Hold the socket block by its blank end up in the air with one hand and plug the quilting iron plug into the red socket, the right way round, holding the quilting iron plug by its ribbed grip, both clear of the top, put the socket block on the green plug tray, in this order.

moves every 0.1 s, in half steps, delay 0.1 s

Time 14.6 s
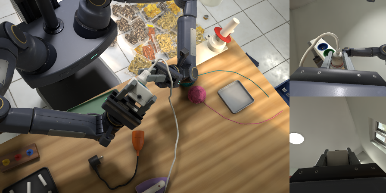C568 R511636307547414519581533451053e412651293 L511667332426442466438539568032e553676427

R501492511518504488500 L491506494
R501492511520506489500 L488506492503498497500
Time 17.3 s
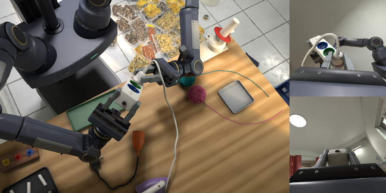C568 R500652308551432552583524450054e405649292 L507674335412468463453537580032e551663429

R471542507463494513500 L486510505513506483500
R471542507463494513500 L486510505513506483500
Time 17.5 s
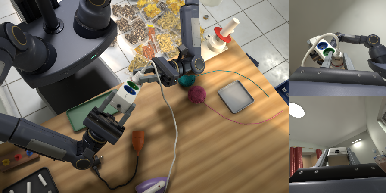C568 R496656308553442562583521449054e403647293 L506675335410477464458536583032e550660428

R473542507465496513500 L486510505513504483500
R474544505465498513500 L484510504513504483500
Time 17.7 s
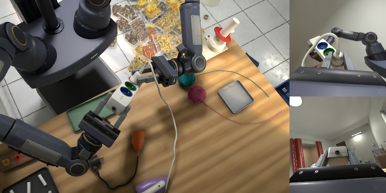C568 R493662309554456572583518448054e402644294 L504677335407487465463533587032e549656428

R474544505463498513500 L484510504513506483500
R473544507463498515500 L484510504513506483500
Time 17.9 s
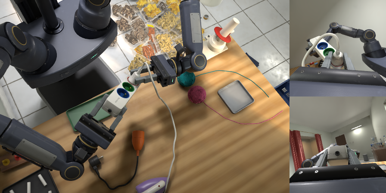C568 R491666309555465576583515447054e401642295 L503678336406493467466531589032e547653427

R473544507463500515500 L482510504515506483500
R475544508465500515500 L482510504515506483500
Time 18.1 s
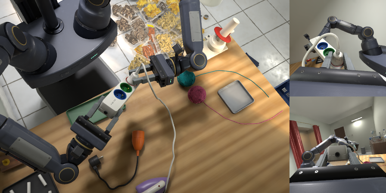C568 R487672310557482581582512445054e399639297 L501680336405503469471527592032e546649426

R476544506465500515500 L482510504515506481500
R476544506465500515500 L483510502514506481500
